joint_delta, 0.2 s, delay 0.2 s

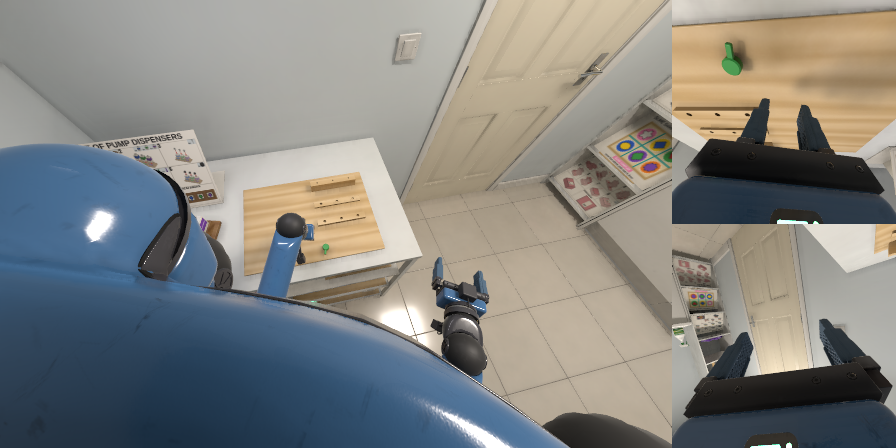R joints -3 -42 143 -1 -31 1, 392 -203 225, 94 4 -34, -4 100 0, 94. L joints 9 -20 129 -5 -90 12, 371 279 80, 32 13 -94, -37 93 1, 40. Torso joints 710. Base. Camera 90 26 817, 44 19 -88, 40 -92 0

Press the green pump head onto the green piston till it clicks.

R500500500500500500500 L337507453459526639500
